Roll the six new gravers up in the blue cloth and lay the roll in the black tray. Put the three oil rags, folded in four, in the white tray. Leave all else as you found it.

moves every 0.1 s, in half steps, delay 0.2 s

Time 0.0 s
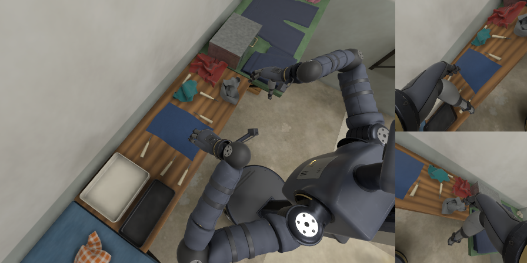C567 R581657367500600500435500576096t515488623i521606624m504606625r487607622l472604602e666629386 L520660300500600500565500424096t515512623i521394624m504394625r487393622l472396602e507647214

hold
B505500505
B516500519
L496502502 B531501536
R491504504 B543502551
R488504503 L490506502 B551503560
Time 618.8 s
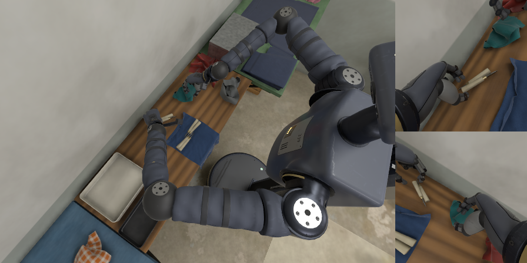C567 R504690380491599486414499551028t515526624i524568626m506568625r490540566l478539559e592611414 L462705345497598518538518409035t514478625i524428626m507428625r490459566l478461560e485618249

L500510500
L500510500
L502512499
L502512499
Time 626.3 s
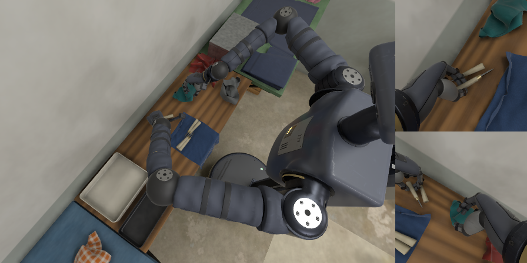C567 R504690380491599486414499551028t515526624i524568626m506568625r490540566l478539559e592611414 L465712344500600500547500412011t515466624i523441625m506440625r490460565l479461559e486618257

Lt500492498r500500497l501500497
Lr500500497
Lr500500497l500500498
Lr500500497l500500498
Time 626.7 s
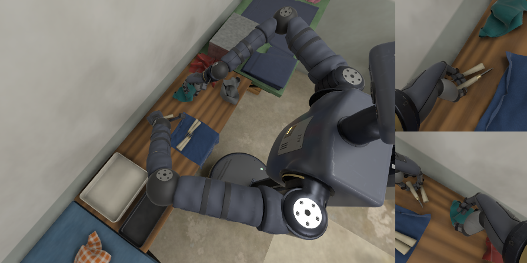C567 R504690380491599486414499551028t515526624i524568626m506568625r490540566l478539559e592611414 L465712344500600500547500412010t515466624i523441626m507440625r490460561l480461555e486618257

hold
Lr500499498l500499498
L500488500
L502470499
L506462493500498500500r499499499l500499499
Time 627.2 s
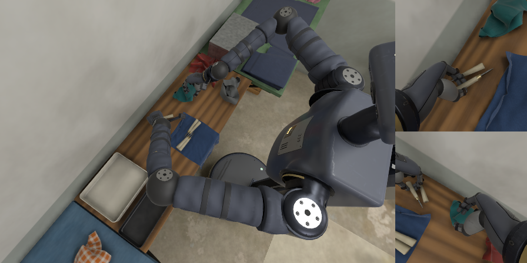C567 R504690380491599486414499551028t515526624i524568626m506568625r490540566l478539559e592611414 L465711344500600500547500412010t515466624i523441626m507440625r490460558l479460552e486618257

L512462486500494500500
L521468473500490500500
L529470461500486500500r500499499l500499499
L534478457499482498500
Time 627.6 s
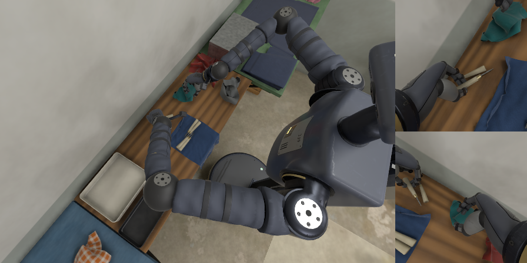C567 R504690380491599486414499551028t515526624i524568626m506568625r490540566l478539559e592611414 L467704342500600500550500413010t515466624i523441626m507440625r490459557l478459551e485614251

L537484458499482498500
L537494458500484500500e499502463
L537500460498482501500e500502470
L540502461498482501500e501510471
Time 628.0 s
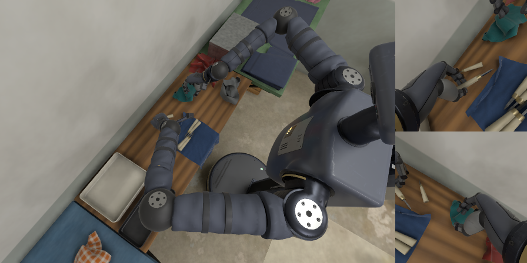C567 R504690380491599486414499551028t515526624i524568626m506568625r490540566l478539559e592611414 L475699333500600500561500421010t515466624i523441626m507440625r490458556l478458551e485614240

L541504459498482501500e502514473
L541504459498480501500e502514480
L543506462498482501500e502514484
L539506468498486501500e502512488
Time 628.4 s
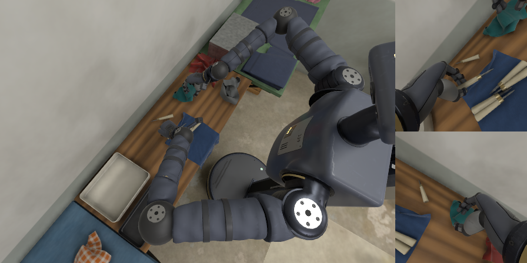C567 R504690380491599486414500551028t515526624i524568626m506568625r490540566l478539559e592611415 L483700324499600500572501430010t515466624i523441626m507440625r490458556l478458551e485616235

L533508475497490499500e501512493
L526518480499492498500e502514499
L522528486
L516524491500498500500
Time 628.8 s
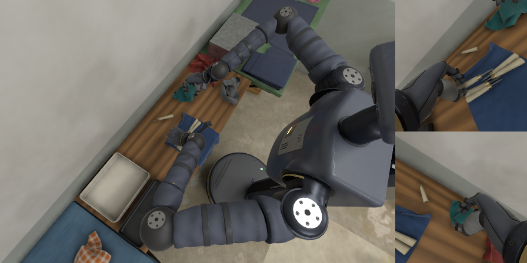C567 R504690380491599486414499551028t515526624i524568626m506568625r490540566l478539559e592611414 L491701317499600499578500438010t515466624i523441626m507440625r490458556l478458551e486620233

hold
hold
hold
L501504502498502501500
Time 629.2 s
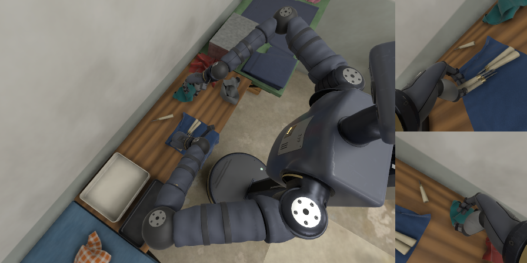C567 R504690380491599486414499551028t515526624i524568626m506568625r490540566l478539559e592611414 L494705315499600499579500439010t515466624i523441626m507440625r490458556l478458551e486622233

L503510501498504501500
L503512501498504501500
L503510501499504503500
L503506501
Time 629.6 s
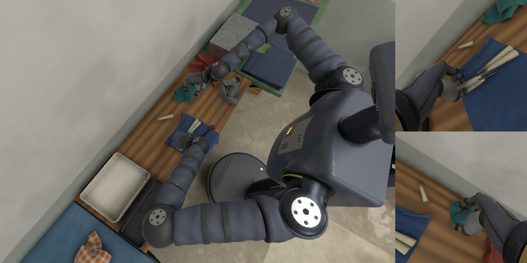C567 R504690380491599486414499551028t515526624i524568626m506568625r490540566l478539559e592611414 L494707316499600498578500438010t515466624i523441626m507440625r490458556l478458551e486623234

hold
hold
hold
Lt500494498i500503499m499504498r500499500
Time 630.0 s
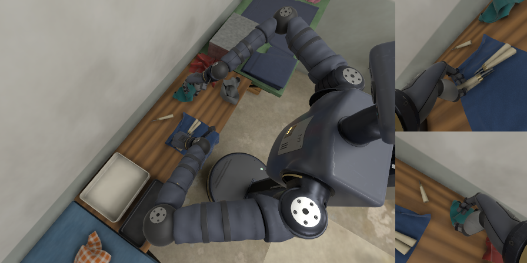C567 R504690380491599486414499551028t515526624i524568626m506568625r490540566l478539559e592611414 L495708316497600498577501437010t515466624i523441626m507440625r490458556l478458551e486623234

Lt500498500i500501500m500501500
Lt500501500i500499500m500499500r500501500
Lt500502500i500498500m500497500r500501500
Lt500503500i500496500m500496500
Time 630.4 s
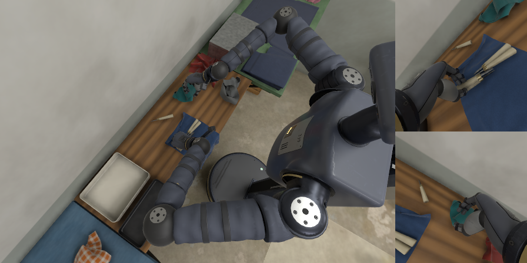C567 R504690380491599486414499551028t515526624i524568626m506568625r490540566l478539559e592611414 L495708316497600498577501437012t515467624i523441626m506440626r490458556l478458551e486623234

Lt500504500i500495500m500495500
Li500495500m500495500r500500503l501502502
Lr500501503l501502505
Lt500501500r500501507l500501504
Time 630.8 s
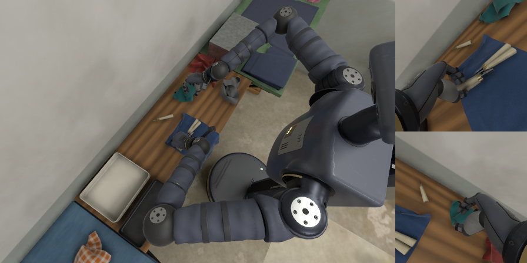C567 R504690380491599486414499551028t515526624i524568626m506568625r490540566l478539559e592611414 L495708316497600498577500437021t515471624i523435626m506435625r490458557l478459551e486623234

Lt500501500l500501503
Ll500500503
Lm500501500r500500502l500500503
Lr500500502l500500503
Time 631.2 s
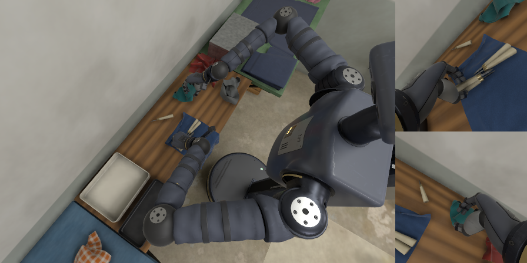C567 R504690380491599486414499551028t515526624i524568626m506568625r490540566l478539559e592611414 L495708316498600498577500437024t515472624i523434626m506433625r490460563l479461556e486623234

Lr500500502
hold
L500498500t500501500i500499500m500499500l501500501
L499480498
L498460494t500502500i500498500m500498500
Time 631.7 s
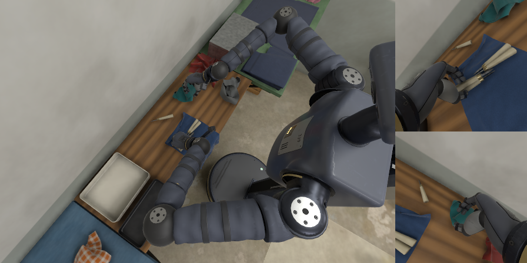C567 R504690380491599486414499551028t515526624i524568626m506568625r490540566l478539559e592611414 L495707316498600498577500437024t515473624i523433626m506433625r490460566l479461559e486623234

L492452486501504497500e500466470
R499500498t500499500 L483454477505506496500t501502500i500498500m500498500e503458451
R489500489502508499500 L475458463506508493500
R477502482504516498500 L467464453508510492500t500502500i500498500m500498500
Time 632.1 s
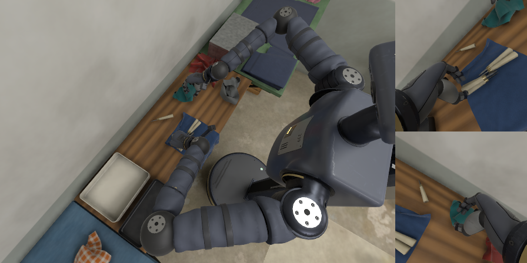C567 R504690380491599485414500551028t515526624i524568626m506568625r490540566l478539559e592611414 L493698313499600499576501435028t515474624i524432626m506432625r490460566l479461559e486616227

R464504472503520497500 L458474448508512492500t500502500
R457504466505526496500i500501500m500501500 L453482446508514492500t500502500i500498500m500498500
R454506463507530495500 L449486446507514491500t500502500
R452510464507530495500t500499500e421510442 L447488449507514491500t500502500i500498500m500498500
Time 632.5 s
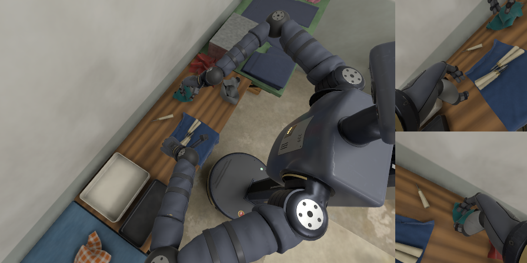C567 R496691375491599490423500564028t515525624i524569626m506568625r490540566l478539559e581613408 L484692302505600505570500428032t515476624i524430626m506430625r490460566l479461559e492611208

R452512464505530496500e425510436 L453490461506512493500e526492454
R454510463505532496500 L464494472505508496500e518504471
R456514462506532493500 L482498484e511504480
R456518464506530493500
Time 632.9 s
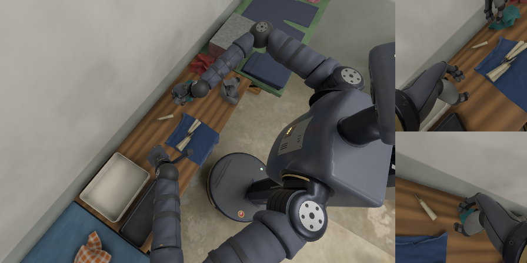C567 R486693367493600495441500581030t515524624i524569626m506569625r490540566l478539559e565616395 L475690293511599509563500422035t515478624i524428626m506428625r490460566l479461559e498609198

R456524464504532494500 L500500500
R459530465502532495500
R468534472503524497500e468552425
R477538482503516497500e488558442
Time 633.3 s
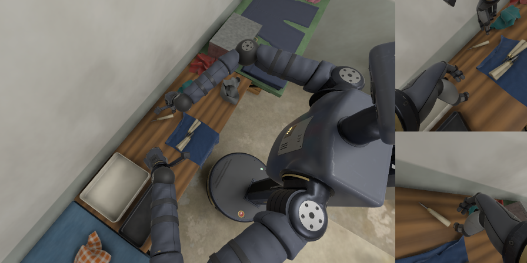C567 R477698359498600499462500593030t515524624i524569626m506569625r490540566l478539559e552623376 L474690292511599509563500422035t515478624i524428626m506428625r490460566l479461559e498609197

R490544491e496554460
R497546499e503544477
R501538502501500502500e505536487
R501528502e505526491
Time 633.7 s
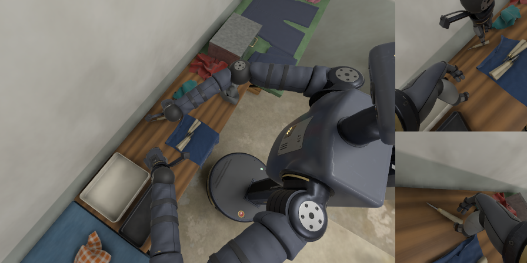C567 R474708356500600500469500595030t515524624i524569626m506569625r490540566l478539559e551635366 L474690292511599509563500422035t515478624i524428626m506428625r490460566l479461559e498609197

R500514500
hold
hold
hold
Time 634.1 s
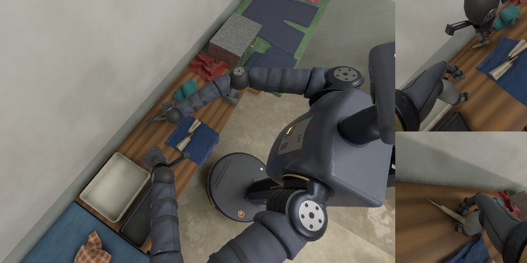C567 R474712356500600501469499595030t515524624i524569626m506569625r490540566l478539559e552638365 L474690292511599509563500422035t515478624i524428626m506428625r490460566l479461559e498609197

Rt500508500i500491500m500492500
Rt500511500i500487500m500488500
Rt500511500i500491500
Rt500503500i500495499
Rm500499499
Rt501506498i499496499m500497498r500501498l501501499
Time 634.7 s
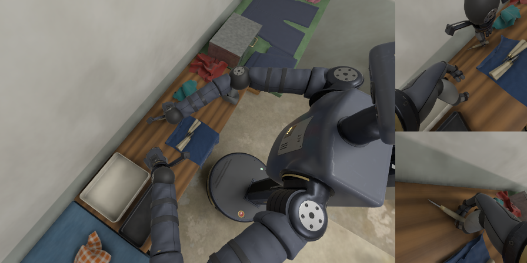C567 R474712356499600501469499595013t515532625i524560626m506560626r490540566l478539559e552638365 L474690292511599509563500422035t515478624i524428626m506428625r490460566l479461559e498609197

Rt501510497i499495499m500497498r500500497l501501497
Rr500500497
Rt501510497i499494498m499495498r500500497l501500498
Rm499494498r500500497l500500498
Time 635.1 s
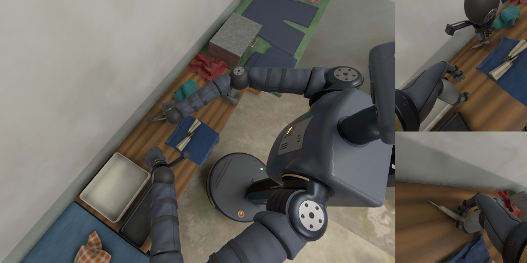C567 R474712356500600501469499595012t515532624i524559626m507560625r490540564l479540557e552638365 L474690292511599509563500422035t515478624i524428626m506428625r490460566l479461559e498609197

Rl500500498
Rr500500497l500500498
Rm500495498l500501498
hold
Rr500501498l500501498
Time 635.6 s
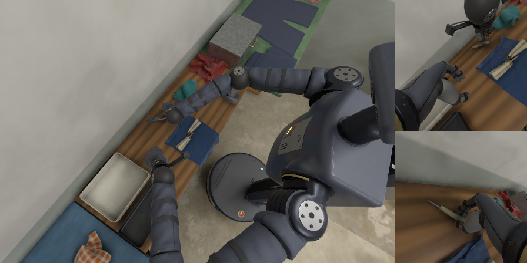C567 R474712356500600501469499595011t515532624i524558626m506559625r490540559l479540553e552638365 L474690292511599509563500422035t515478624i524428626m506428625r490460566l479461559e498609197

R500490500
R500472500e505500511
R506462499500498500500r500501499l500501499e509504522
R516462497500492500500e514504533
R526462495500486500500e522500545
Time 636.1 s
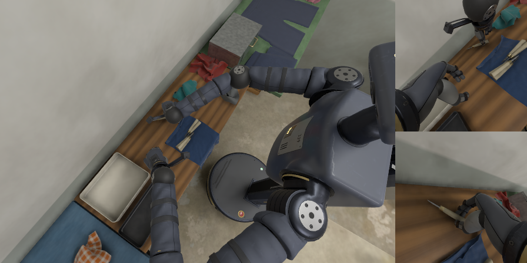C567 R474708356499600501469499595011t515532624i524558626m506559625r490541557l478541552e552638367 L474690292511599509563500422035t515478624i524428626m506428625r490460566l479461559e498609197

R542466491500478500500r499501499
R549474488500474500500
R549484488499474498500
R549492488499474498500
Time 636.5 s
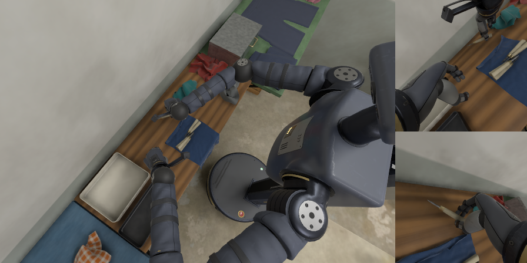C567 R481700354499600501457499590011t515532624i524558626m506559625r490542556l478542551e558638379 L474690292511599509563500422035t515478624i524428626m506428625r490460566l479461559e498609197

R551500487499474498500
R555504485501474497500e531494541
R557504486501472497500
R555504485501474497500
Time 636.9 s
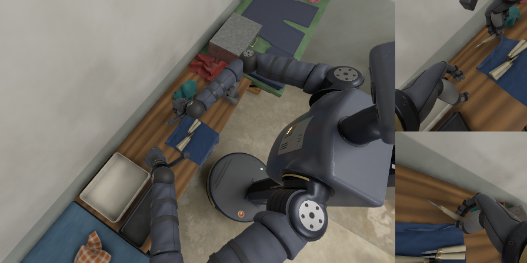C567 R492699351500600501439499580011t515532624i524558626m506559625r490542556l478542551e565637389 L474690292511599509563500422035t515478624i524428626m506428625r490460566l479461559e498609197

R552508484499476498500
R546508487499480498500
R540508487502484499500
R534516488500488500500e510500509
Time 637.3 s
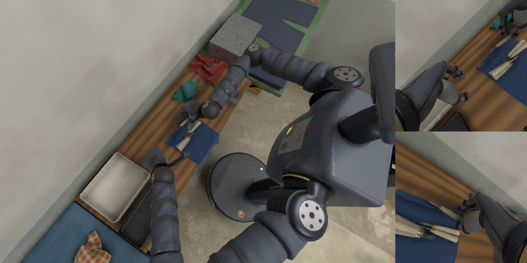C567 R504700348500600501425499566011t515532624i524558626m506559625r490542556l478542551e572637396 L474690292511599509563500422035t515478624i524428626m506428625r490460566l479461559e498609197

R526530489499494498500
R514528492499496498500
R507514495
hold
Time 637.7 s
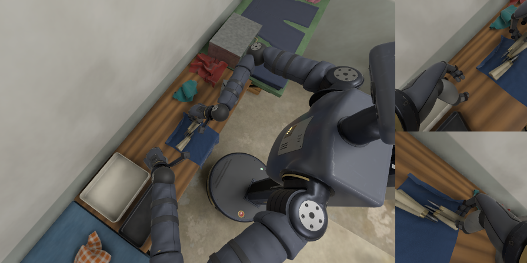C567 R511705346501600502420500560011t515532624i524558626m506559625r490542556l478542551e573639397 L474690292511599509563500422035t515478624i524428626m506428625r490460566l479461559e498609197

hold
hold
R500506500
R500512500502500499500
R499512498
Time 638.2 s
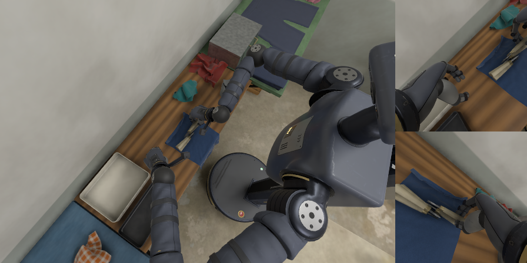C567 R512705346501600502420500560011t515532624i524558626m506559625r490542556l478542551e574640397 L474690292511599509563500422035t515478624i524428626m506428625r490460566l479461559e498609197

R499510498502500499500
hold
R500502500
hold
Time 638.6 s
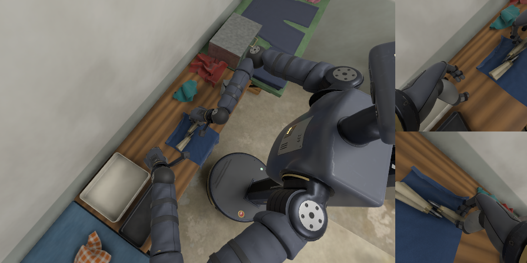C567 R511708345502600503420500560011t515532624i524558626m506559625r490542556l478542551e573641396 L474690292511599509563500422035t515478624i524428626m506428625r490460566l479461559e498609197

hold
hold
Rt501505499i500497499m500498499
Rt500499500i500499500m500499500
Rt500498500i500502500m500502500
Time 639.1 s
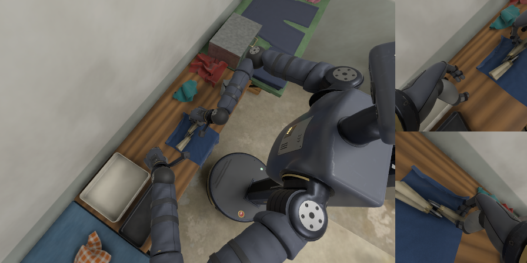C567 R511708345502600503420500560012t515532624i524558626m506559625r490542556l478542551e573641396 L474690292511599509563500422035t515478624i524428626m506428625r490460566l479461559e498609197

Rt500498500i500503500m500503500
Rt500497500i500504500m500505500
Rt500496500i500507500m500507500r500499502l500499501
Rt500498500m500507501r501497503l501498505
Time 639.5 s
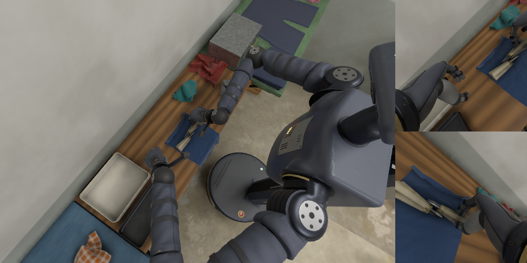C567 R511708345502600503420500560017t515529624i524561626m506561625r490542556l478542551e573641396 L474690292511599509563500422035t515478624i524428626m506428625r490460566l479461559e498609197

Rm500506501r500499506l500499503
Rm500501500r500499504l501499505
Rr500500503l501499504
Rr500500502
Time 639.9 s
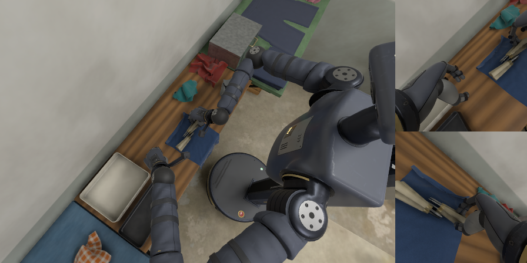C567 R511708345502600503420499560026t514527624i524567626m506568625r490540561l478540555e573641396 L474690292511599509563500422035t515478624i524428626m506428625r490460566l479461559e498609197

Rm500499500r500500502l500499502
Rr500500502
Rr500500502l500500501
Rr500500502
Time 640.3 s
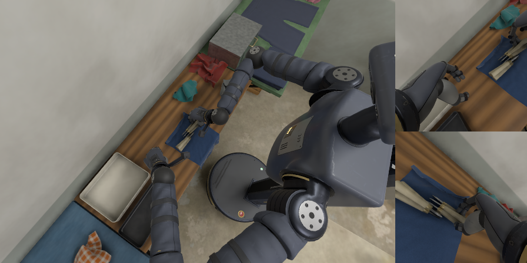C567 R511708345502600503420499560025t515527624i524567626m506567625r490540564l478539559e573641396 L474690292511599509563500422035t515478624i524428626m506428625r490460566l479461559e498609197

hold
hold
hold
R503482501t500499500m500501501
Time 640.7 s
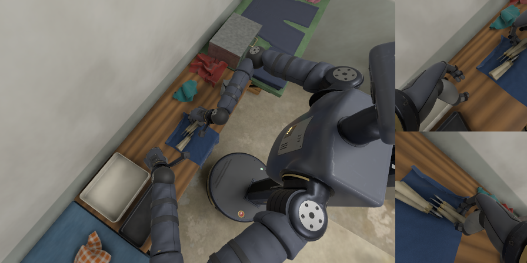C567 R511708345502600503420499560025t515527624i524567626m506567625r490540566l478539559e573641396 L474690292511599509563500422035t515478624i524428626m506428625r490460566l479461559e498609197

R501464502t500498500i500502500m500502501 L501500502
R498464510500498500500m500502500 L500504515500496500500
R496472515496494502500t501498500i500503500m500502500 L497508529499492503500
R488478529493490505500 L497514543499486503500
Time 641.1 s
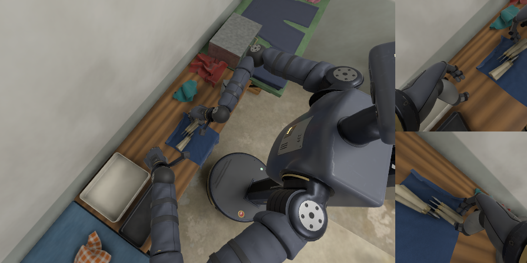C567 R511702346502600503419499559028t514526624i524568626m506568626r490540566l478539559e573638397 L474690294511599509564500423036t515478624i524428626m506428625r490460566l479461559e497609198

R481478543492488506500t500497500i500502500m500502500e533472536 L497516554498484501500
R477480549490484507500t500498500e538468538 L497518554496482502500
R476484551490482507500t500497500i500502500m500503500 L496516552497482503500
R481490543492486506500 L497512543499486503500
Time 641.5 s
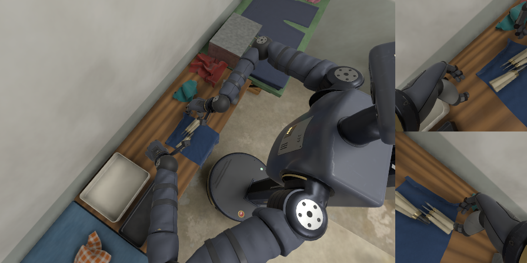C567 R507698354498600497414499551032t515523624i524570626m506570626r490540566l478539559e580633405 L473694304509599508572499431036t515478624i524428626m506428625r490460566l479461559e492613209

R485492530493490505500 L499508529501492502500
R491496515494494502500 L499506513501496502500
hold
R500500500
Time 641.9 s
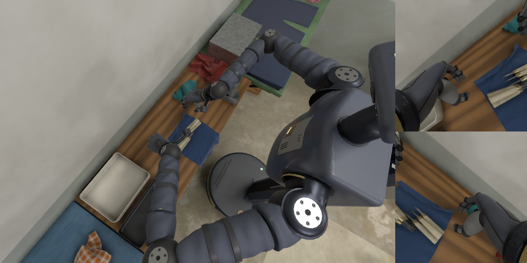C567 R504696361495599491410500544036t515521624i524572626m506572626r490540566l478539559e586630409 L472696311507599508577500437036t515478624i524428626m506428625r490460566l479461559e489616217

hold
R500502500 L501500502t500501500i500499500m500499500
R488506497498494501500 L506506515
R473512492498486501500 L512512528500502500500t500502500m500499500
R464520492498482501500 L515520535500504500500m500499500
